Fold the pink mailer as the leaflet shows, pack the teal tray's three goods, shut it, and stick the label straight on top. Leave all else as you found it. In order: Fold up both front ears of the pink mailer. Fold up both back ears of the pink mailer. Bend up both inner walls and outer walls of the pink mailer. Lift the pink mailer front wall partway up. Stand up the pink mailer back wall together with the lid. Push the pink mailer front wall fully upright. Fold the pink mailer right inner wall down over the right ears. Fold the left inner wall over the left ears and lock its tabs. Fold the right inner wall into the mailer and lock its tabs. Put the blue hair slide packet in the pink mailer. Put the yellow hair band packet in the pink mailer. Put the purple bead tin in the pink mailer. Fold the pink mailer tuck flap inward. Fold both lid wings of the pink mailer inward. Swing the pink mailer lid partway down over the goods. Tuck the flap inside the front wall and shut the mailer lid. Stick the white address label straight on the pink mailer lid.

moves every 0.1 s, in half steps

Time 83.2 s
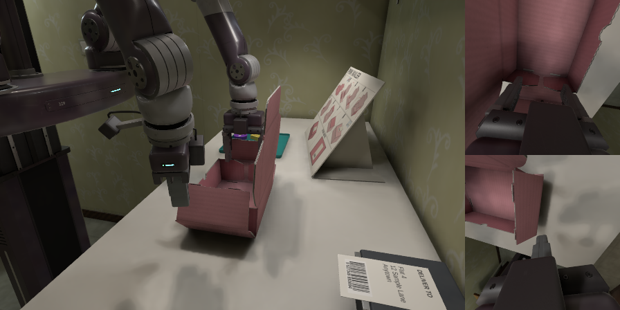C522 R477565354500597524500524403000e443450355 L506575423500600500404500528080e471460440

R488566496500558500500
R492572502500546500500
R496556506500526500500
R500530508
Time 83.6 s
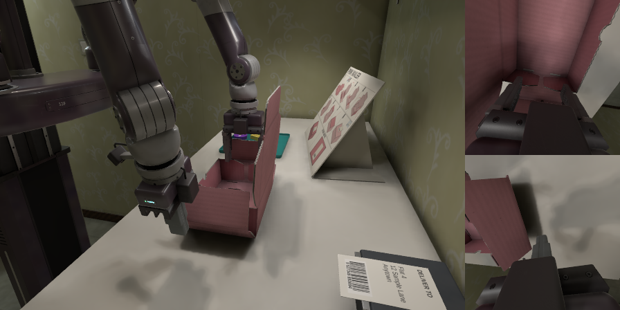C522 R476578354506597524473525407000e445459352 L506575423500600500404500528080e471460441

R500512508
hold
hold
hold
R509488526
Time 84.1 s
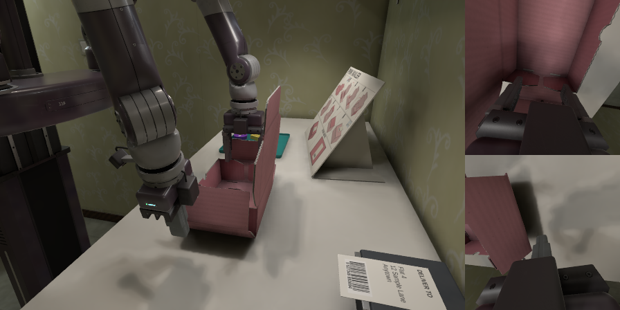C522 R476579355507597524473525407000e446460352 L506575423500600500404500528080e471460440

R516482549502500500536
R512486539512500496500
R503498514524500493540
R504508510532500491525
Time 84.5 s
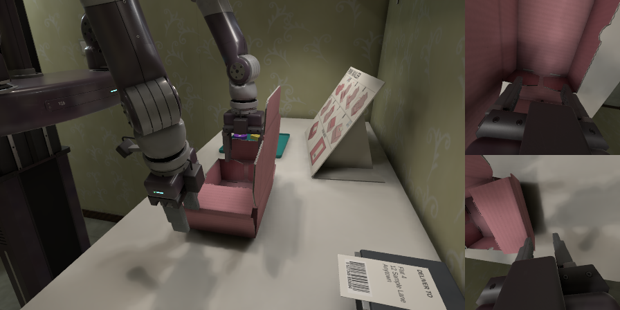C522 R478576361509594532474533409041e445460354 L506575423500600500404500528080e472460440

R505508518532500491531
R507500522526500493500
R505492524518500495494
R507490534506500496500
